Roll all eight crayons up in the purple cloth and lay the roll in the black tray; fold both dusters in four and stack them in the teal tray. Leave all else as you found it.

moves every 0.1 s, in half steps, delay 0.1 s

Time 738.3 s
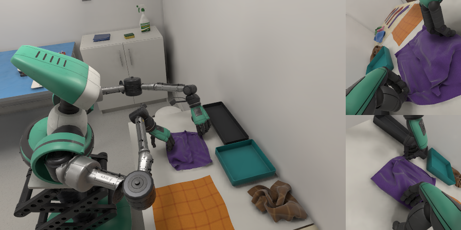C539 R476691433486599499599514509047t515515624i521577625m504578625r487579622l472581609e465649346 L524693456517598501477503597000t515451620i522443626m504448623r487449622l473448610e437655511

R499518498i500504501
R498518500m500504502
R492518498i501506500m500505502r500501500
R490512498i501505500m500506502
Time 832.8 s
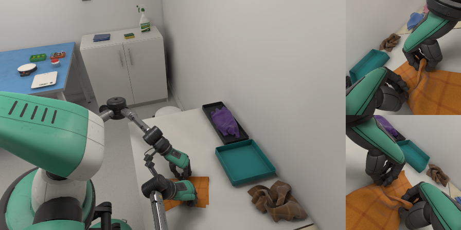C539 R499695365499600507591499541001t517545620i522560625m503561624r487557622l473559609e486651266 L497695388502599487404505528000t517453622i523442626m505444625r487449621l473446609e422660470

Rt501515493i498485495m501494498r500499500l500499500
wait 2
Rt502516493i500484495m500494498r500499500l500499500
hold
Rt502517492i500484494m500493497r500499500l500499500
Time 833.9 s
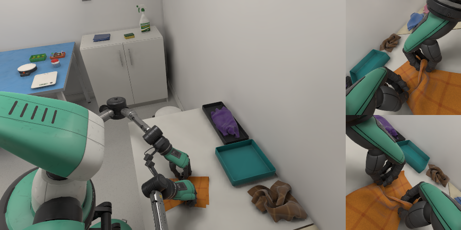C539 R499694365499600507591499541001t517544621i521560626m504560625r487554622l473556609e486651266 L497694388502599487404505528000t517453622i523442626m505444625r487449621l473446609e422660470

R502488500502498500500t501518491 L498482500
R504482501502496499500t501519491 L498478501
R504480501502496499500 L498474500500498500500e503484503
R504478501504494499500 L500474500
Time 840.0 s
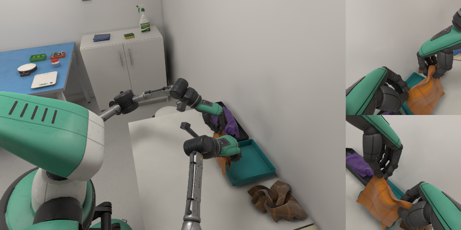C539 R541655384517596521585475546001t517545621i522560626m504560625r487554622l473556609e491637281 L536648409522596483404525516000t517453622i523442626m505444625r487449621l473446609e438646462

R553498521503502495500 L551498520500498492500
R551500520503502495500 L551500520502496492500e518494484
R549500518501500494500 L549500518501496494500
R548502516501500494500 L547500518499498494500
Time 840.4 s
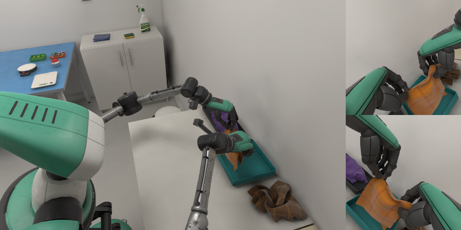C539 R551655388520596522585472545000t517545621i522560626m504560625r487554622l473556609e492638288 L546648413526595484405529514000t517453622i523442626m505444625r487449621l473446609e442646459

R548504516503502495500 L547504518501498494500
R545504517503502495500 L546504515501498494500
R542502514503502495500 L542502512499498494500
R540502512503502495500 L538504511499496496500
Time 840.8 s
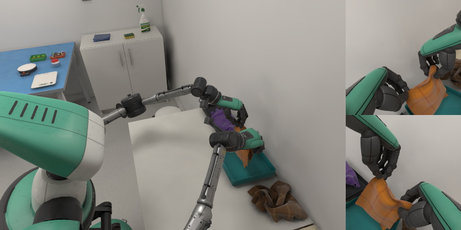C539 R563656392523594523584469544000t517545621i522560626m504560625r487554622l473556609e492639296 L558648418530594484406532513000t517453622i523442626m505444625r487449621l473446609e447646454

R539504509503502495500 L536504511499496496500
R535506508501502494500 L535506508499498494500
R535508508501502494500e499498522 L535506508499498494500
R533508508503500495500 L533510508501498496500
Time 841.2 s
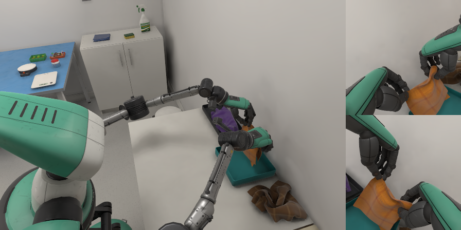C539 R570657394526593524584466542000t517545621i522560626m504561625r487554622l473556609e492640302 L566649419533593484407535511000t517453622i523443626m505444625r487449621l473446609e451646449

R533510508 L533512508501498496500
R531512508500502498500 L531512508
R527516509 L527516507
R523518506 L523518506
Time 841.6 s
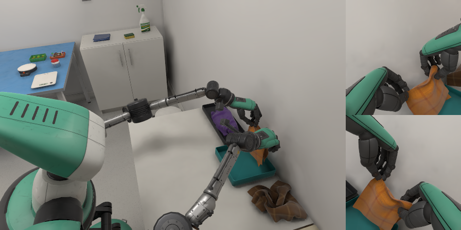C539 R579660396528593525583463542000t517545621i522560626m504561625r487554622l473556609e492640308 L574652422535592485408537511000t517453622i523443626m505444625r487449621l473446609e455646443

R519518505500502498500 L520518503
R514516503 L514518501
R510516502 L510516502
R508514502 L506514501
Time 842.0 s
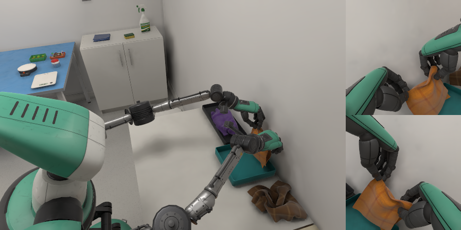C539 R582664397529593525583463541000t517545621i522560626m504561625r487554622l473556609e491642313 L578656422536592485408537510000t517453622i523443626m505444625r487449621l473446609e458646439

R506514501 L506514501
R504514501 L505516503
R504510501
L500502500
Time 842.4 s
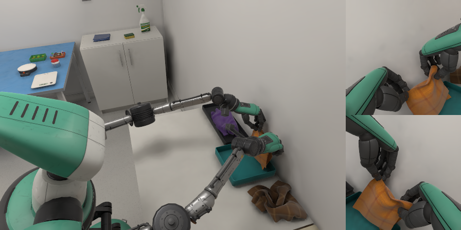C539 R584668397529592525583463541000t517545621i522560626m504561625r487554622l473556609e490643315 L579660423536592485408538510000t517453622i523443626m505444625r487449621l473446609e459647437

hold
hold
hold
hold
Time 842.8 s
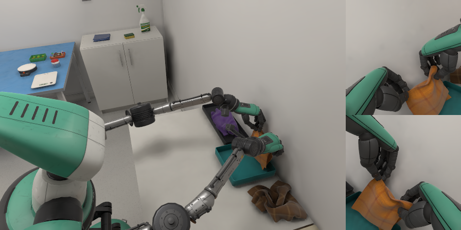C539 R584668397529592525583463541000t517545621i522560626m504561625r487554622l473556609e490643316 L579660423536592485408538510000t517453622i523443626m505444625r487449621l473446609e459647437

hold
hold
R498512500 L500514500
R498524500 L498528500e498508508
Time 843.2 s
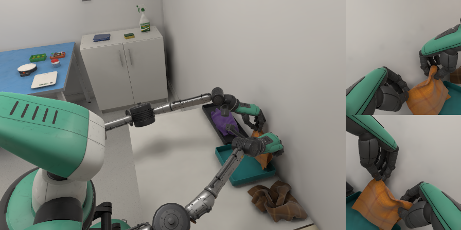C539 R584668397529592525583463541000t517545621i522560626m504561625r487554622l473556609e490643316 L579660423536592485408538510000t517453622i523443626m505444625r487449621l473446609e459647437

R500530500500498500500 L498534500500500502500
R498528500498498501500 L494528499
R493528496 L486528497
R488524497 L481526495502500500500
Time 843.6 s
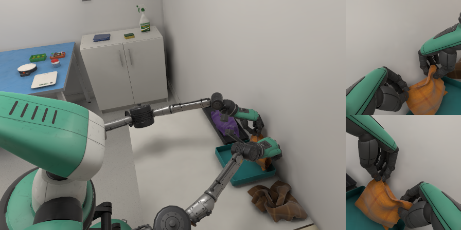C539 R584675397528593524583464542000t517545621i522560626m504561625r487554622l473556609e490646315 L578668423535592485408537510000t517453622i523443626m505444625r487449621l473446609e458650439

R486522497498498500500 L475524494501500502500
R483520496498496501500 L471522493
R479518495 L466520494501502502500
R475518494e507504471 L465520493
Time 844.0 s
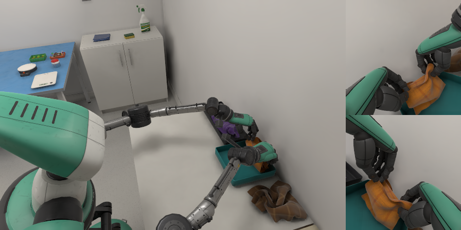C539 R581679396528593523583465543000t517545621i522560626m504561625r487554622l473556609e491649311 L574673422534593486407536510000t517453622i523443626m505444625r487449621l473446609e453655445

R473520493498498501500 L461522491501500502500
R473518493 L459522490
R471516493 L459522492
R469512492498498501500 L461522493501500502500
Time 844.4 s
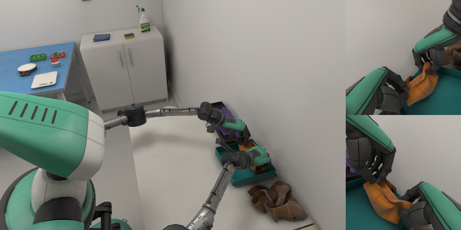C539 R575683395527594523583465545000t517545621i522560626m504561625r487554622l473556609e492650305 L565678420533593487407535511000t517453622i523443626m505444625r487449621l473446609e447659452

R469510491497498503500 L461522491
R471510491 L463520491501502502500e474504523
R473508493498498501500 L467518492
R475506494r500499500 L471514493
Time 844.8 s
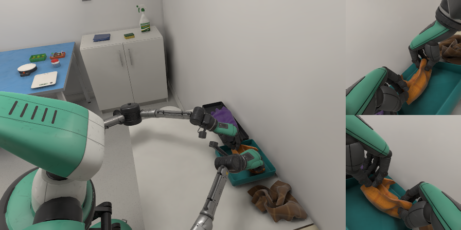C539 R569686394526594522583467546000t517545621i522560626m504561625r487554622l473556609e492652299 L557683418532594488406533512000t517453622i523442626m505444625r487449621l473446609e441661457

R479504495498498501500 L474512496501500502500
R484502496 L480506497
R490500498 L488502497
L496500499500500502500
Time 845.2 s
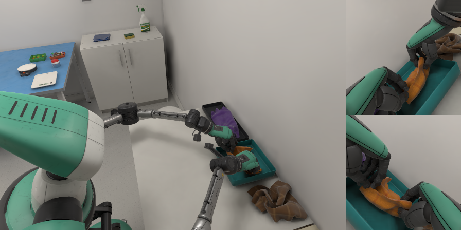C539 R564687393525595521582468547000t517545621i522560626m504561625r487553622l473556609e492653295 L551686417531594488406532512000t517453622i523442626m505444625r487449621l473446609e437662460

hold
hold
R504498501 L503500503
R508498502 L507500504
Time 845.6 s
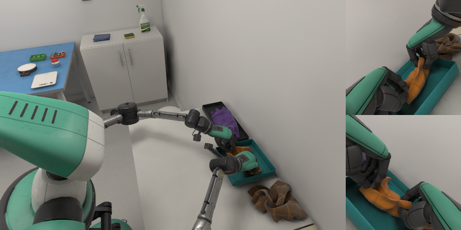C539 R564687393525595520582468547000t517545621i522560626m504561625r487553622l473556609e492653295 L551686417530595488406532512000t517453622i523442626m505444625r487449621l473446609e437662460

R510498502 L509502504
R510498502 L509502504
R508500500 L510500502
R508500500 L510500502
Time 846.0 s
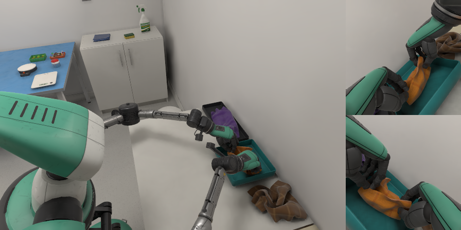C539 R566687393525595520582469547000t517545621i522560626m504561625r487553622l473556609e492653297 L553686417530595488406532512000t517453622i523442626m505444625r487449621l473446609e438662459

hold
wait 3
Rt501516493i498484494m500492497r500501500 Lt501484492i497515494m500505497r500499500
R498498500t499505498i499491497m500496498r500505500l500504500 L498498501t500496498i498507497m500501499r500495501l499496500
Rt498492502i499500499m500500499r500508500l500507500 Lt499509502i498499499m499496500r500491500l500492500
